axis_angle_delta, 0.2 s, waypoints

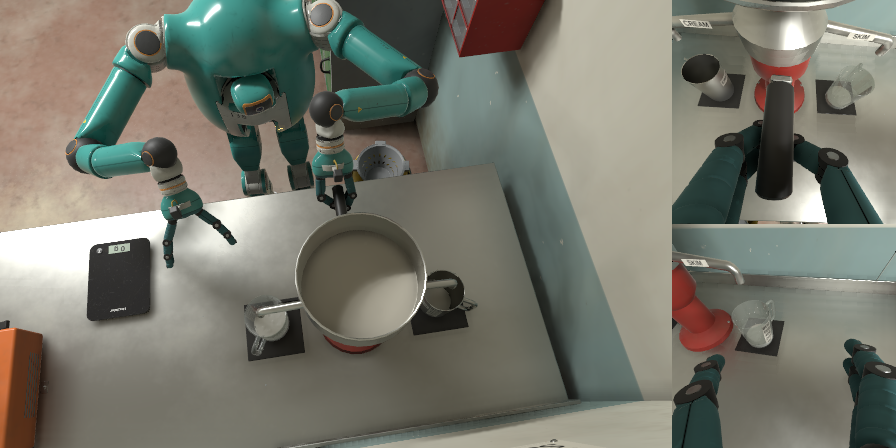R 583 -144 233, 75 16 -64, 20 -98 0, 126, tips 0 -75 146, 12 74 147, -12 75 147. L 546 186 273, 61 -1 -79, 1 -100 1, 0, tips 0 -4 141, 12 -4 145, -12 -2 144. Camera 964 133 1252, -36 4 -93, 15 99 -1

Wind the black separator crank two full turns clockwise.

right position: -0.1 0.0 0.1; rotation: 0.10 -0.99 -0.04 0.1; thumb: 0.0 0.0 0.0; index: 0.0 0.1 0.1; middle: 0.0 0.0 0.0
left position: -3.4 0.6 -0.1; rotation: 0.99 0.10 -0.02 0.3; gripper: 0.0; thumb: 0.0 0.1 0.0; index: 0.0 -0.2 0.0; middle: 0.0 -0.1 0.0
